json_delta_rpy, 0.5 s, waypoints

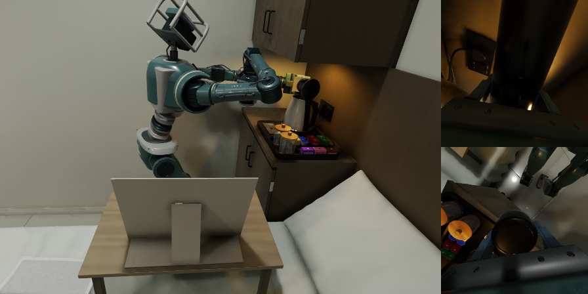R 338 -189 1114, 0 0 -100, -54 84 1, 76. L 745 -166 1149, 74 -67 -1, 13 12 98, 77. Base. Camera -414 -1256 1494, 45 77 -45, 88 -47 7

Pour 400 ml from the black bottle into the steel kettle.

{"right": {"position": {"x": -0.5, "y": 0.2, "z": 0.4}, "grip": 0.60}, "left": {"position": {"x": 1.1, "y": 2.1, "z": -21.4}, "rotation": {"roll": -14.7, "pitch": 12.6, "yaw": -1.6}, "grip": 0.62}, "base": {"forward": -0.1, "left": 0.0, "turn_left": 0.0}}
